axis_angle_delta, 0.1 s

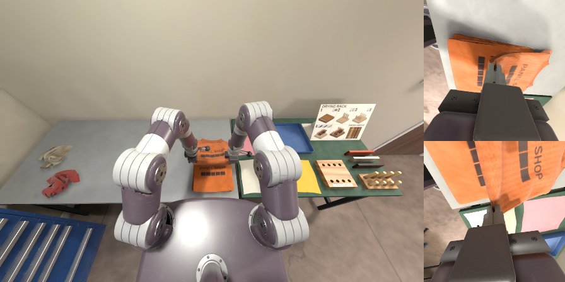R 430 -121 974, 7 0 -100, 100 2 7, 5. L 436 109 975, 8 0 -100, 100 2 8, 4. Base. Head 0 54. Camera 17 0 1776, 58 0 -81, 0 -100 0

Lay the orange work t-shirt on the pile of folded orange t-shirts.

right position: -2.7 -0.1 -2.2; rotation: 0.02 1.00 0.00 1.6; gripper: 0.0
left position: -2.7 -0.1 -2.3; rotation: 0.00 1.00 0.01 1.3; gripper: 0.0
base: 0.0 0.0 0.0
